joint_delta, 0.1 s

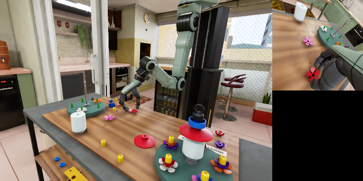R joints -22 2 119 -18 -101 37, 499 129 45, -17 6 -98, 92 -36 -18, 41, tips 19 26 149, 31 86 150, 8 86 149, -13 48 79. Torso joints 715. Base. Camera 725 826 345, -33 -91 -26, -94 33 3

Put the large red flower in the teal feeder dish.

R500493491501517505493t500505500i500494500m500496500r500500499 B500500500
